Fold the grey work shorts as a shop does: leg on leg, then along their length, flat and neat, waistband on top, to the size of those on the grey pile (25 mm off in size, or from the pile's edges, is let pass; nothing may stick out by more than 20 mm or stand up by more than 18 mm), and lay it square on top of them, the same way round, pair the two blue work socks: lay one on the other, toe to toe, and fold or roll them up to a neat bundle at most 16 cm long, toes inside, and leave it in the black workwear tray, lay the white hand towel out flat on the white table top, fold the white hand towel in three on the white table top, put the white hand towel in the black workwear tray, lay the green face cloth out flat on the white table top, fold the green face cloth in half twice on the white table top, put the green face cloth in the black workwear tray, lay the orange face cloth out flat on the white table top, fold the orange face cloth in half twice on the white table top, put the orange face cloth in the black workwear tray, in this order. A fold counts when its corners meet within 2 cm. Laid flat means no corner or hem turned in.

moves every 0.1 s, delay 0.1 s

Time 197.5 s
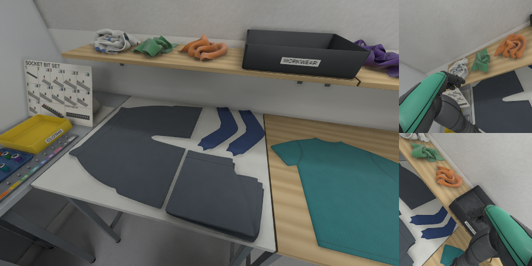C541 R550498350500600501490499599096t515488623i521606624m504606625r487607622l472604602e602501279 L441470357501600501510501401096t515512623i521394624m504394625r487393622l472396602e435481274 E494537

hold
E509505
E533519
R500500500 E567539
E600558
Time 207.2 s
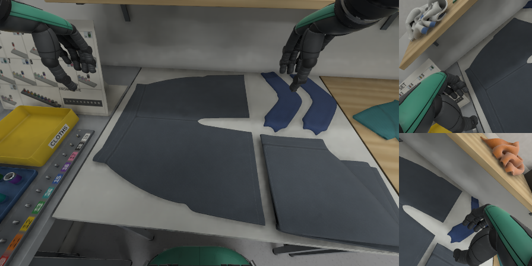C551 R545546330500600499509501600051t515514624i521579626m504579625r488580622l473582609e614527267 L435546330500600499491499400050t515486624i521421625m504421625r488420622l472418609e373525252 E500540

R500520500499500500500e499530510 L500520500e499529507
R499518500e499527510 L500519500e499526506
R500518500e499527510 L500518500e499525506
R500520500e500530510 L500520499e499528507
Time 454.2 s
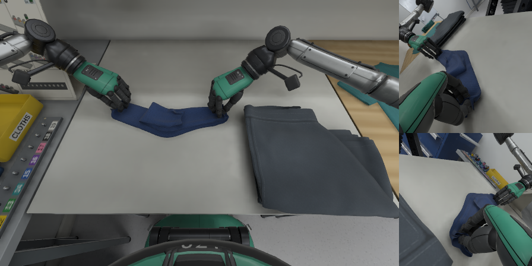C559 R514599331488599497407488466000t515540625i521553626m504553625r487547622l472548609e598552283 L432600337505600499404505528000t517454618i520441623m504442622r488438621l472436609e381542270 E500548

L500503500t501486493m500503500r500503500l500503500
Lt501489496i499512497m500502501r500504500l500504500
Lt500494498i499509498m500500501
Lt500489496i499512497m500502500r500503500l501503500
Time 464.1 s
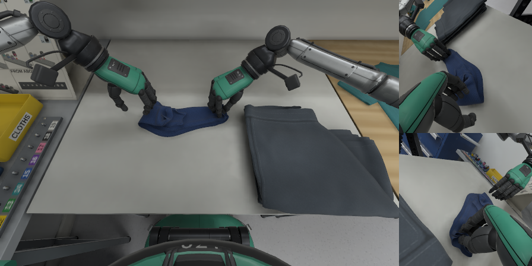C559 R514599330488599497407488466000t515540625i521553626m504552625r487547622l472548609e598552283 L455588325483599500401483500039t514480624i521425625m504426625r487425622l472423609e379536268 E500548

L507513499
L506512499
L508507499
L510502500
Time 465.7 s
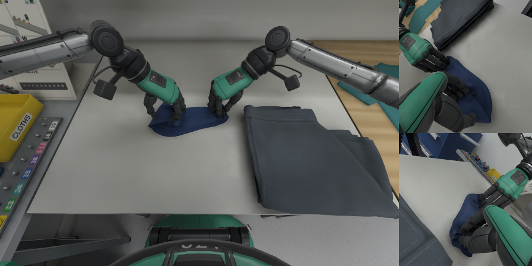C559 R514599331488599497407488466000t515540625i521553626m504552625r487547622l472548609e598552283 L473594324482598499402482500039t514480624i521425625m504426625r487425622l472423609e389539280 E500548

L510492500
L507485501
L506483501
L503483500t501502500i500499500m500499500r500499500l500499500
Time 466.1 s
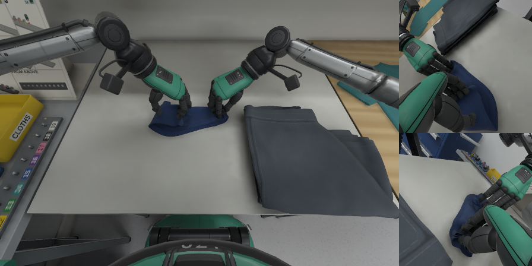C559 R514599331488599497407488466000t515540625i521553626m504552625r487547622l472548609e598552283 L477590324482598500402482500039t514480624i521425625m504426625r487425622l472423609e391539282 E500548

L487486501500498498500
L469489503500496496500i500498500m500498500r500498500l500498500
L461491503500495496500i500499500
L460492503500495496500t500502500i500498500m500498500r500498500l500498500e477494471
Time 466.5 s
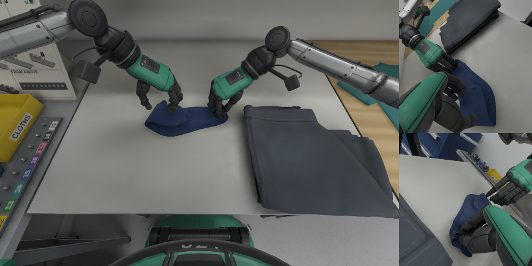C559 R514599331488599497407488466000t515540625i521553626m504552625r487547622l472548609e598552283 L469584325486599499401486496043t515482624i521424625m504425625r487424622l472422610e387537278 E500548

L461492503500496496500i500499500e480493472
L462491504500496495500t500503500i500498500m500498500r500498500l500498500
L461491504500495495500t500502500
L461492503500495496500t500502500i500498500m500498500r500498500l500498500
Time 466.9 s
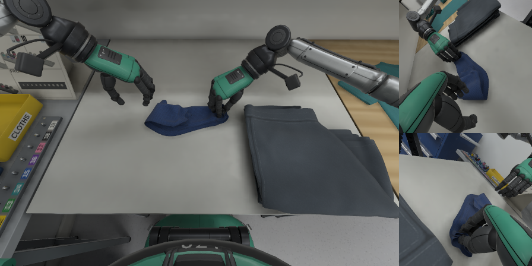C559 R514599330488599497407488466000t515540625i521553626m504552625r487547622l472548609e598552283 L452580326494600499401494489047t515484624i521422625m504423625r487422622l472420610e378534265 E500548

L461492503500496496500
L464492503500496496500
L478495502500497498500r500499500
hold
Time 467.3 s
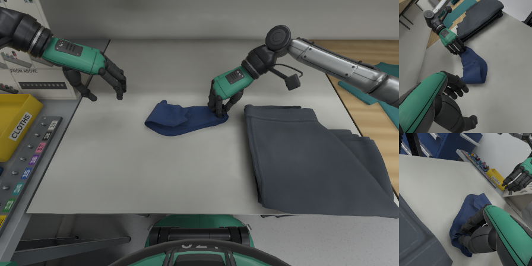C559 R514599330488599497407488466000t515540625i521553626m504552625r487547622l472548609e598552283 L436577328500600500402500482049t515485624i521421625m503421625r487421621l472418610e373533254 E500548

L500500500
hold
hold
hold
R499496500
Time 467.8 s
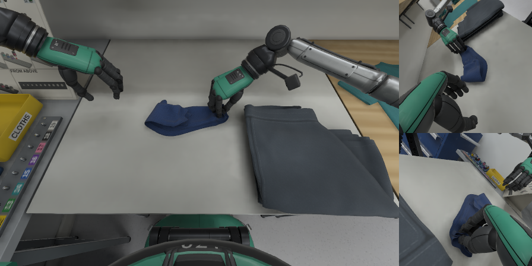C559 R514599330488599497407488466000t515540625i521553626m504552625r487547622l472548609e598552283 L436577327500600500402500482049t515485624i521421625m503421625r487420621l472418610e373533253 E500548

R498492500499501500500
R498489500499502500500
R498487499
R498486500500502500500
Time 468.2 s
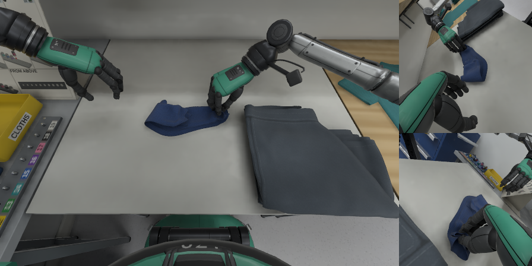C559 R513595330488599496406488468000t515540625i521553626m504552625r487547622l472548609e598551283 L436577327500600500402499482049t515485624i521421625m503421625r487420621l472418610e373533253 E500548

R497486500
R493484499500503500500
R488482498500504501500
R486480498499504501500
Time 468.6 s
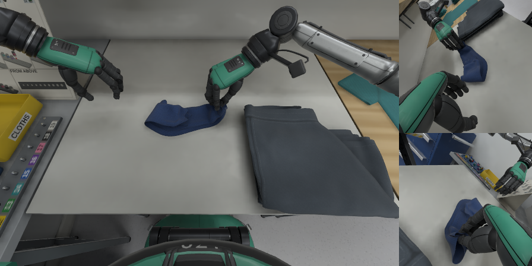C559 R511588330488599496405488472000t515540625i521553626m504552625r487547622l472548609e599549284 L436577327500600500402499482049t515485624i521421625m503421625r487420621l472418610e372533253 E500548

R487481498499504501500
R492488499
L500500500
hold
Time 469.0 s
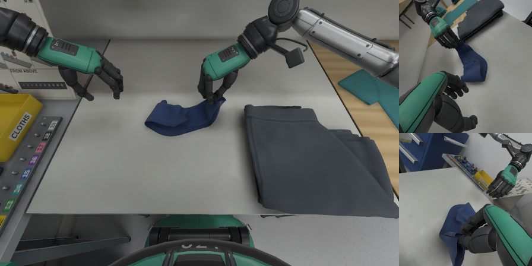C559 R507582329487599496404486476000t515540625i521553626m504552625r487547622l472548609e598547286 L436577327500600500402499482049t515485624i521421625m503421625r487420621l472418610e373533253 E500548

hold
hold
R490493499501503500500e498494504 L496497499501496498500t500502500i500498500m501498500r500498500l500498500
R480487499501505500500e493492507 L492494498501493497500t500503500i500497500m501497500l500497500
R475484497500505500500e490493509 L490493498501491496500m500497500r500497500
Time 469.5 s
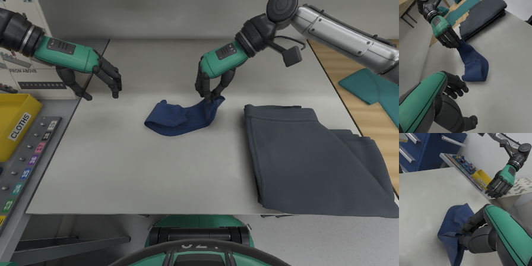C559 R504580329487599497403486478000t515540625i521553626m504552625r487547622l472548609e597546286 L435576327501600500402501478051t515486624i521420625m504420625r487419621l472417610e372533252 E500548

R475485498500505500500 L491494498501491496500t500502500i500498500
R475491498500505500500 L491495498501491497500t500503500i500498500m500498500r500497500l500498500
R474495498501505501500 L491493499501491497500i500498500m500498500
R473498498501506501500 L491494499501491497500t500503500i500497500m500497500r500497500l501497500
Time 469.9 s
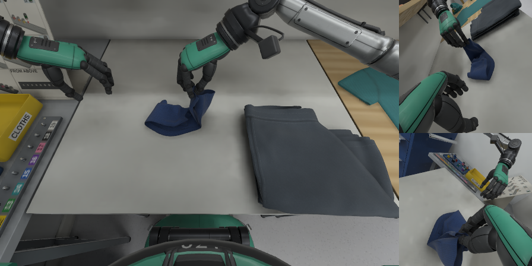C559 R493575329487599498402486486000t515541625i521553626m504552625r487547622l472548609e592544290 L431573327506600502406507466057t515489624i521417625m504417625r487416621l472414610e370531245 E500548

R473499498500506500500 L491494498502491497500
R474504498500506500500 L492494498502491497500t500503500i500497500m500497500r500497500l500498500
R475510498500506500500e487499507 L493494498502491497500
R476512498500506500500 L493494498501491497500t500503500i500497500m500497500r500497500l500498499
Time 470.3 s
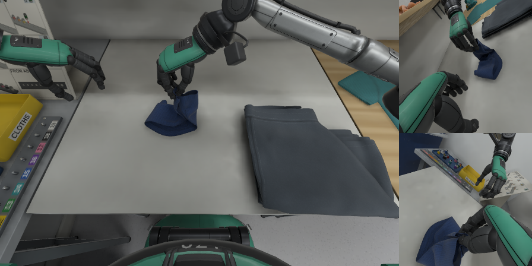C559 R481577328486599499401486494000t515541625i521553626m504552625r487547622l472548609e586544294 L427571326510599506412512453063t515492624i521414625m504414625r487413621l472411609e369530238 E500548

R478513499501506500500 L493494498501491497500
R482514499501505501500 L494495498502492497500t500503500i500498500m500498500r500498500l500497499
R487514499500503501500 L496496499502493498500i500498500m500498500
R490515500500503500500 L496496499501494498500t500502500m500498500r500498500l499495498
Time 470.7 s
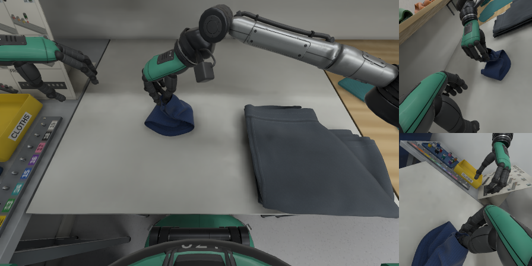C559 R472582328486599500401486502000t515541625i521553626m504552626r487547622l472548609e580544297 L425568326514599510420517443068t515495624i521412625m504412625r487411621l473411609e369528231 E500548

R490515500501503500500 L497496499501494498500t500502500i500498500m500498500
R490515500501503500500 L496496499502494498500i500498500m500498500r500498500
R491514499500503500500 L496497498502495499500l500497499
R495508499 L498498499501497499500
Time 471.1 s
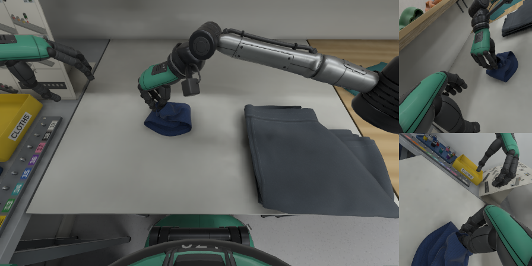C559 R468589328486599501401486506000t515541625i521553626m504552626r487547622l472548609e577547297 L423567325516598514426521436073t515497624i521409625m504409625r487409622l473411609e369527227 E500548

L500499500
hold
R500500500
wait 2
R499501500
R498502500
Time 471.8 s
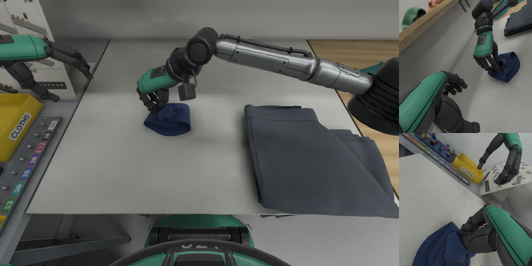C559 R467591328486599501401486507000t515541625i521553626m504552626r487547622l472548609e576548297 L423567325516598514427521435073t515497624i521409625m504409625r487408622l473407608e369527226 E500548

R497503499
R497503499t506539478
R498502499t504530485i498482492m501492496r500502500l500503501
R498500500t502514495i499492496m500497498r500505500l500505501
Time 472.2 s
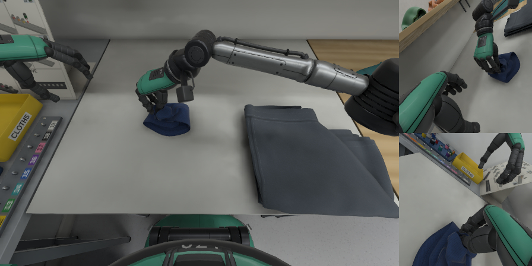C559 R466592328486599501401486507000t515541625i521553626m504552625r487547622l472548609e575549297 L423567325516598514427521435073t515497624i521409625m504409625r487408622l473407608e369527226 E500548

R498500500t500496500i499506500m500505500r500510500l500510500
R498500500t500499500i499500499m500501500r500506500l500505500
R498500500t500493500i499505499m500506500r500508500l500508500
R498499500t500496500i500501499m500502500r500503500l501503500
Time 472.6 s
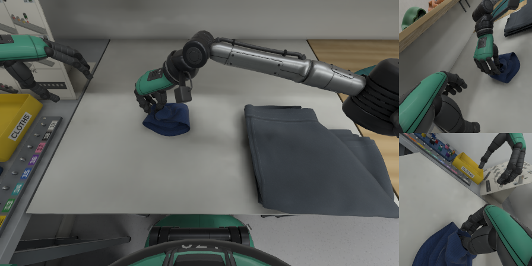C559 R465592327486599501401486507002t515539625i521557626m504555625r487555622l472556609e574549298 L423567325516598514427521435073t515497624i521409625m504409625r487408622l473407608e369527226 E500548

R498499500t500491499i500506499m500507499r500507500l500507500
R497499500t500498500i500501500m500502500r500502500l500502500
R497499500t500495500i500505500m500505500r500506500l500506500
R497498500
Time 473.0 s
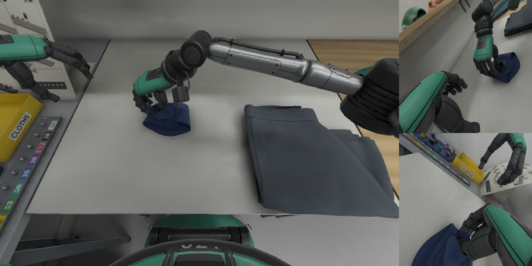C559 R464592328486599501401486507013t515532624i521560625m504561625r487561622l472562609e573549298 L423567325516598514427521435073t515497624i521409625m504409625r487408622l473407608e369527226 E500548

R497498500t500496500i500505500m500505500r500505500l500505500
R497498500t500498500i500502500m500502500r500502500l500502500e498496502
R497498500t500497500i500504500m500504500r500503500l500503500
R497497500m500502500
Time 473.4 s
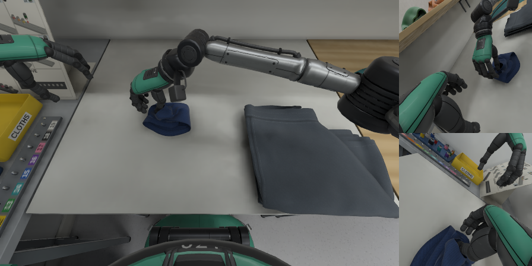C559 R462591328486599501401486507021t515529624i521564625m504565625r487566622l472567609e572548299 L423567325516598514427521435073t515497624i521409625m504409625r487408622l473407608e369527226 E500548

R496494500t501497500m500503500r500503500l500503500
R496491500i500502500
R495489500
R495488501t500498500i500502500m500502500r500501500l500502500
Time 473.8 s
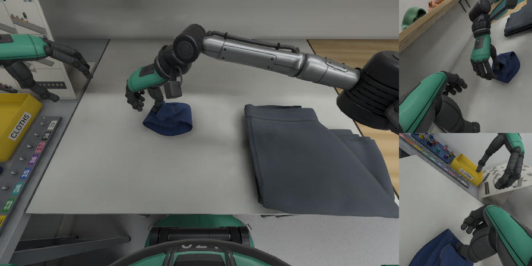C559 R461589328486599501401486507027t515526624i521568625m504568625r487568622l472570609e570547299 L423566325516598514427521435073t515497624i521409625m504409625r487408622l473407608e369527226 E500548

R496488501500502498500m500501500r500501500
R498487500500504496500t500498500i500502500m500502500r500502500l500502500
R498486499500505496500
R499487499499504496500
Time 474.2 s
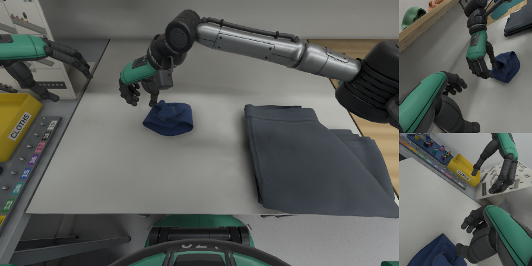C559 R459584328489599502401489510030t515524624i521570625m504569625r487570622l472572609e568543300 L423566325516598514427521435073t515497624i521409625m504409625r487408622l473407608e369527226 E500548

R499492500499503497500
R500497501500501499500
hold
hold
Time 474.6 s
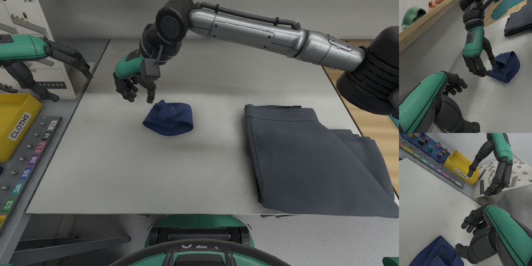C559 R459580328493600501401493515032t515524624i521570625m504570625r487571622l472572609e567540301 L423566325516598514427521435073t515497624i521409625m504409625r487408622l473407608e369527226 E500548

R505504497499504498500t500497500i500503500m500503500r500503500l500503500
R510509494499507496500
R512510494499509495500t500492500i500508500m500508500r500508500l500508500
R511510494499509496500t500490500i500509500m500509500r500509500l500509500e507494499
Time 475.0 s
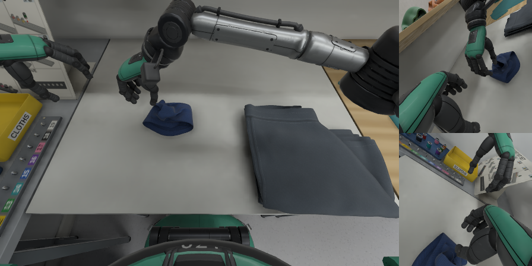C559 R461582327496600501402496520036t515522624i521573625m504573625r487573622l472575609e568540301 L423566325516598514427521435073t515497624i521409625m504409625r487408622l473407608e369527226 E500548

R507510496499505497500t500492500
R503510499500501498500
R500510500500500498500
R499510500500500498500
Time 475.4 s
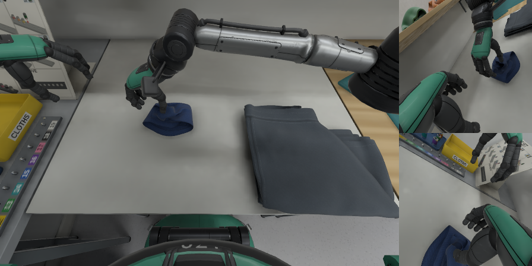C559 R464587325500600500404500528053t515513624i521581625m504581625r487582622l472583609e570539301 L423566325516598514427521435073t515497624i521409625m504409625r487408622l473407608e369527226 E500548

R500510499499500498500
R500509499
R500505500
hold
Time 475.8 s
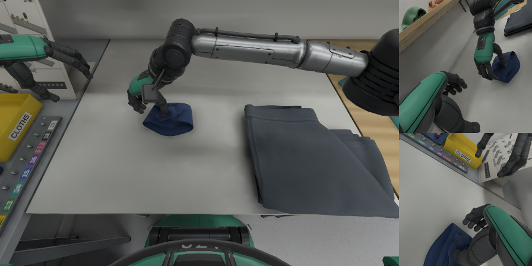C559 R464591325503600499404503528054t515513624i521581625m504581625r487582622l472583609e569540301 L423566325516598514427521435073t515497624i521409625m504409625r487408622l473407608e369527226 E500548

R500500500
hold
hold
R500502501500500499500
R500506502500500498500
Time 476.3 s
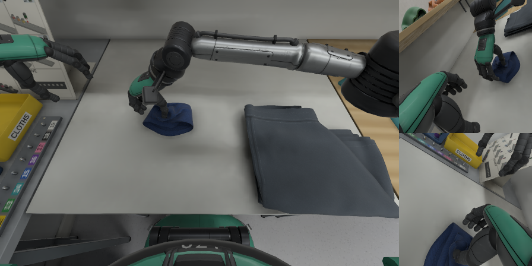C559 R464592325503600499404503528054t515513624i521581625m504581625r487582622l472583609e569541301 L423566325516598514427521435073t515497624i521409625m504409625r487408622l473407608e369527226 E500548

R500507502500500497500
R500507502500500497500
R500507502499500498500
R500507502499500498500
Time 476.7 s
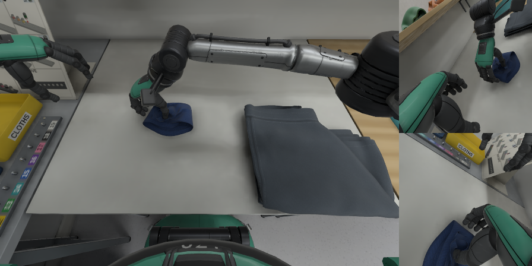C559 R464595326507600498404507528054t515513624i521581625m504581625r487582622l472583609e567541301 L423566325516598514427521435073t515497624i521409625m504409625r487408622l473407608e369527226 E500548

R500504501
hold
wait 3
R501501500
R501503500
